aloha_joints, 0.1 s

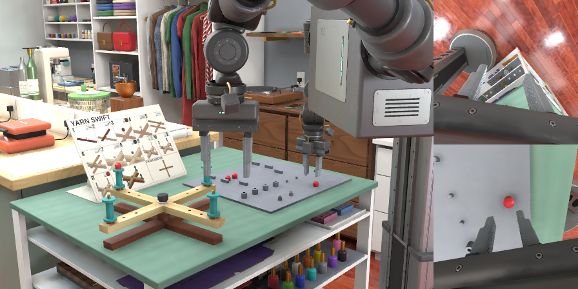R joints 85 128 -143 117 -35 -20 23, -4 -567 64, 0 0 -100, -69 72 0, 35. L joints 120 40 -114 134 -71 13 76, 401 259 336, 0 0 -100, 96 -27 0, 60. Torso joints 897. Base. Camera 509 1137 600, -10 -97 -24, -99 11 -1
[2.094, 0.698, -1.995, 2.346, -1.240, 0.233, 1.330, 0.54, 1.492, 2.238, -2.503, 2.038, -0.612, -0.341, 0.405, 0.32, 0.897, 0.000, 0.000, 0.000]

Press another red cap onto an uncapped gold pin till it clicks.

[2.093, 0.696, -1.995, 2.344, -1.240, 0.232, 1.330, 0.54, 1.516, 2.258, -2.552, 1.993, -0.578, -0.326, 0.347, 0.32, 0.897, 0.000, 0.000, 0.000]
